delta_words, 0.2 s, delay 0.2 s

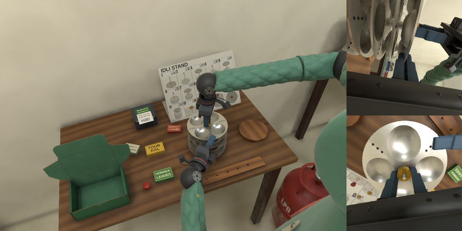R 79 808 758, 0 100 0, -33 0 -94, 28. L 94 829 673, 48 0 88, 0 -100 0, 3. Base. Camera 991, -6 71 71, 100 9 0

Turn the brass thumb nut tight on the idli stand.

R down 2 cw 42 close 28 L right 0 close 3 B500500500
